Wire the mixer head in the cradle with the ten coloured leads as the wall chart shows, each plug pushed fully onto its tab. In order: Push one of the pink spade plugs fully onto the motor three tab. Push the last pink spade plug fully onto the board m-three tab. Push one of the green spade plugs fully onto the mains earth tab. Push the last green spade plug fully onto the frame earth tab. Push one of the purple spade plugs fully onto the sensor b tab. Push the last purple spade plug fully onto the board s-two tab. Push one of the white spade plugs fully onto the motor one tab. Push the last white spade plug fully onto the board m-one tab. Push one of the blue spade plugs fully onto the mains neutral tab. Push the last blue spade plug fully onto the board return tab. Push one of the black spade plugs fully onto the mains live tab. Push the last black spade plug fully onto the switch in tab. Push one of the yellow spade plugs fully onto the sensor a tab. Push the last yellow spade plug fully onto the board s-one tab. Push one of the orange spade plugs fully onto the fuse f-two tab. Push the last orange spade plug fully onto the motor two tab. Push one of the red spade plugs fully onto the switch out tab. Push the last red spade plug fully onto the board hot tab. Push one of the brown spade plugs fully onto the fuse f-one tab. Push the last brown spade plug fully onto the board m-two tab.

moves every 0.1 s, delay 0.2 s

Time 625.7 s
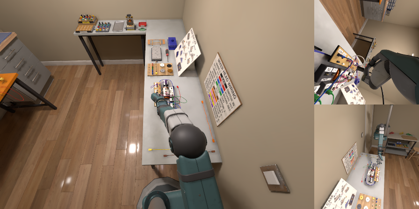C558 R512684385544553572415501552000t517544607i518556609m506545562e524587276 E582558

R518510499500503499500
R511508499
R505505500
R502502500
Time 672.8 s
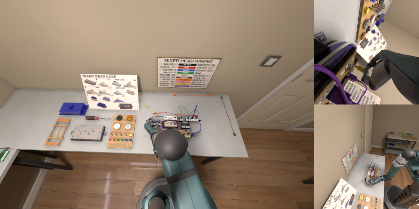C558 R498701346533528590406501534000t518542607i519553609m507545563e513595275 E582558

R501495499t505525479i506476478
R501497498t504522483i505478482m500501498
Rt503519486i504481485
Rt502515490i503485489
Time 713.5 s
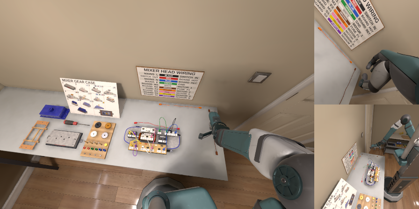C558 R582671327523596517511480597009t518530606i518564608m507544574e555549248 E582558

B521501507
B515501505
B509501504
B503501504
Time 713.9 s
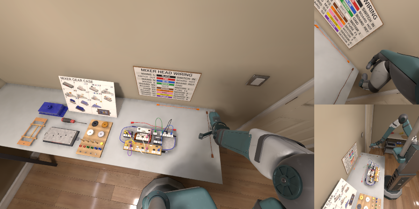C558 R582671327523596517511480597009t518530606i518564608m507544574e557549248 E582558

B500501514
B499501532
R498500500 B500501549
B500501558
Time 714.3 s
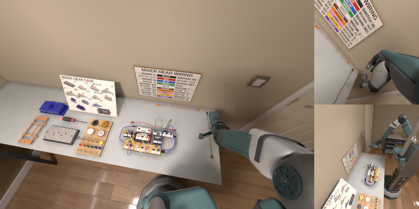C558 R582671327523596517511480597009t518530606i518564608m507544574e558549248 E582558

B500501558
B500501551
B500501535
B500501515
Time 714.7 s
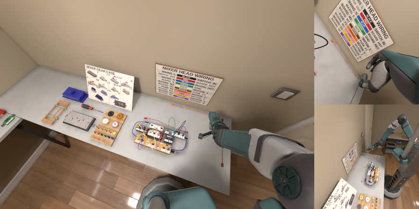C558 R582671327523596517511480597009t518530606i518564608m507544574e558549247 E582558

R502499499
R501499499
hold
hold
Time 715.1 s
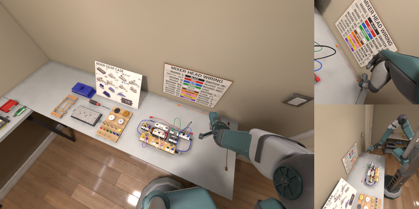C558 R583671327523596517511480597009t518530606i518564608m507544574e557549248 E582558

hold
hold
B500500500
R500505500e500505500
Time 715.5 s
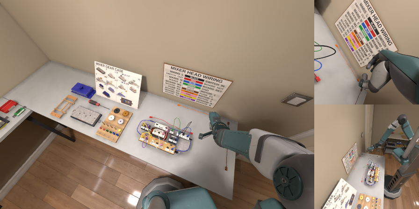C558 R582671327523596517511480597009t518530606i518564608m507544574e557549248 E582558

R500513500e500513500
R500520500e500520500
R500525500e501524502
R500527500e501525503
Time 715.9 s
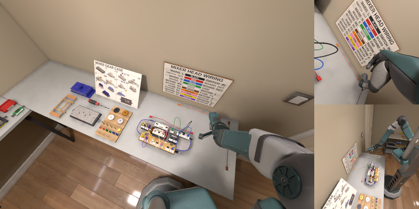C558 R582671327523596517511480597009t518530606i518564608m507544574e557549248 E582558

R500525500e501524502
R500521499e500521500
R500517499e499518498
R500511500e498514495
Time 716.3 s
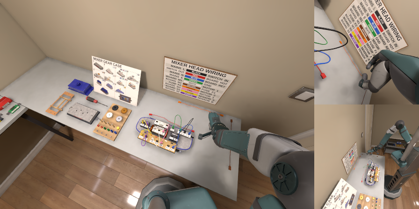C558 R582673327523596517511480597009t518530606i518564608m507544574e557549249 E582558

R500505500
hold
hold
hold
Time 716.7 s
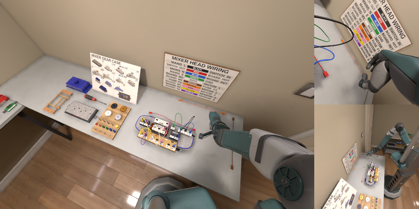C558 R582670327523596517511480597009t518530606i518564608m507544574e557549248 E582558

R500500500
R498499504499499500500t500503499i500498499
R493498512498497500500t501510496i502490496m500500498
R488498523497494499500t500504499i500498499m500500501
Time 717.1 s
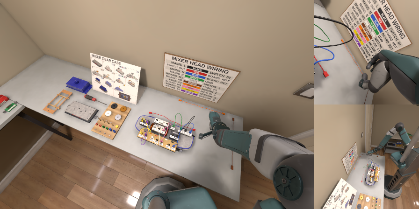C558 R582671327523596517511480597009t518530606i518564608m507544574e557549248 E582558

R482498534495492498500t501510496i502490496m500500499
R477497542493490498500t499498502i499501502m500500501
R473495548493489498500t500502499i501495499m500500499
R471496550493489498500t499495503i499504503m500500501
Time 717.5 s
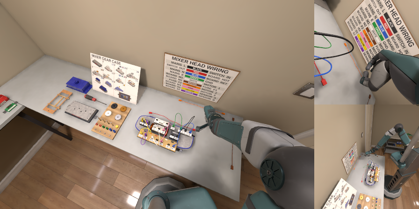C558 R577670338523596513501486599000t518539604i519556605m507543573e555551251 E582558

R471498551493489498500
R472506549494490498500
R474518545495491498500
R478528537496493498500
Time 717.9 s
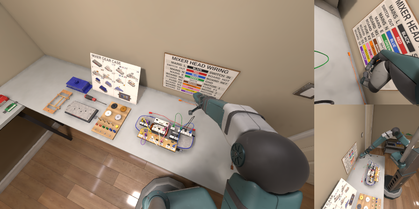C558 R565669359524597506485497599001t517535606i519558607m507543574e550559260 E582558

R484535526498496499500
R490537517500498500500
R494533510501499500500
R496527506501499500500
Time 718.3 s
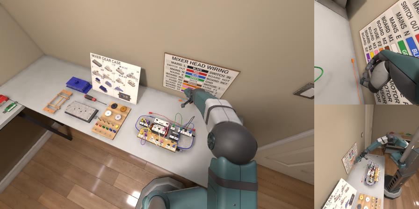C558 R557681373526597503476504597002t517534606i518559608m507544574e547576271 E582558

R497519503
R498512502
hold
R500501500
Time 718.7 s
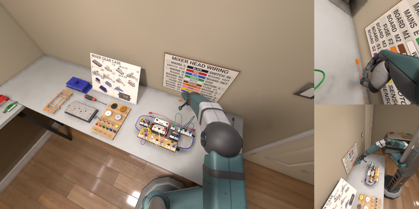C558 R556692376526597503475503597002t517534606i518559608m507544574e547586276 E582558

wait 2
Rt503501501i499503502m500500501
Rt521511502i498516509m499501513
Rt540527496i497547510m497523542
Rt543543483i505568497m495573547
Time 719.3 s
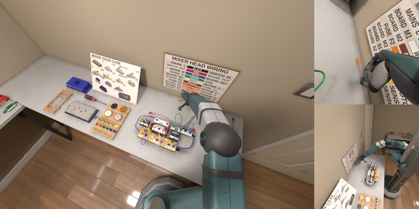C558 R556692376526597504475503597002t518534607i518560608m507544574e547587276 E582558

Rt526551471i507564482m498603516
Rt501547469i509538479m501584489
Rt489531479i507515487
Rt492513491i504501499m501513490
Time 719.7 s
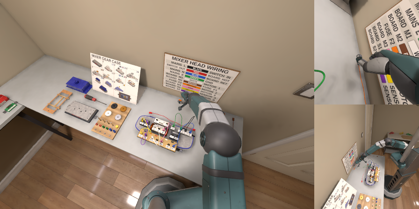C558 R556692376526597504475503597029t566573595i520627611m502608627e547587276 E582558

Rt495499503i503494506m498493504
Rt494489513i502481516m498436510
Rt486482517i502477517m499402478
Rt478480515i502481512m500416446
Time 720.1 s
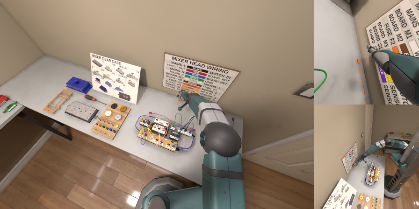C558 R556692376526597504475503597022t558602576i527639602m507640614e547587277 E582558

Rt481487508m501460445
Ri500491504
Rt496498499m500499493
Rt499498500m500501494
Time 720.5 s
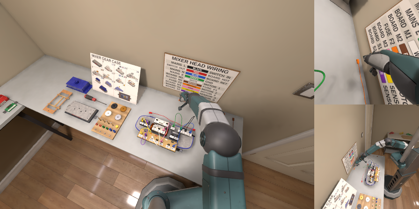C558 R556692376526597504475503597000t537582594i529616618m505540575e547587276 E582558

R502501503t500497500
R506505509500501500500
R509513512
R508525510
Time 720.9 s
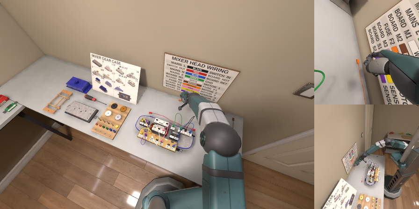C558 R556693377526597504475503597000t533579594i529610621m505540564e547590277 E582558

R505531507
R503530506
R502524505
R501517504
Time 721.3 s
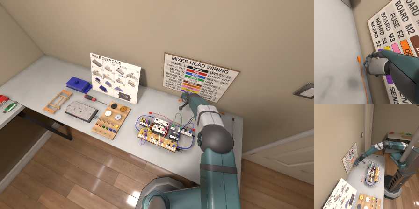C558 R559702381526597503476503597000t533578594i529609621m505540564e548599279 E582558

R501510503
R501505501
hold
R500499500500500500500
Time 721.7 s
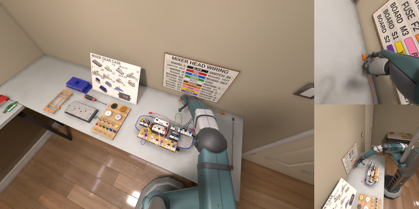C558 R560710383526596503476503597000t533578594i529609621m505540564e549609280 E582558

hold
hold
R498500496
R497500491
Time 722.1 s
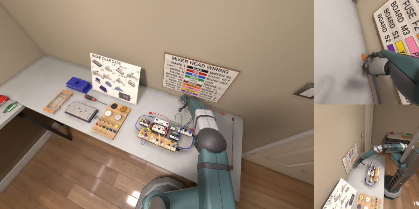C558 R560710383526596503476503597000t533578594i529610621m505540564e549609280 E582558

R495500485
R494499481
R492499478500499500500
R493497478
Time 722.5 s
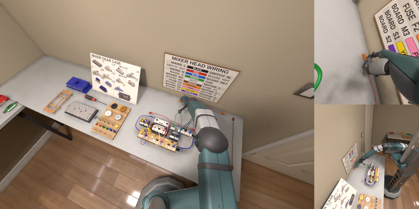C558 R559710379526597503476503597000t533578594i529610621m505540564e548605280 E582558

R496489486
R499480496
R500476500
R500475499
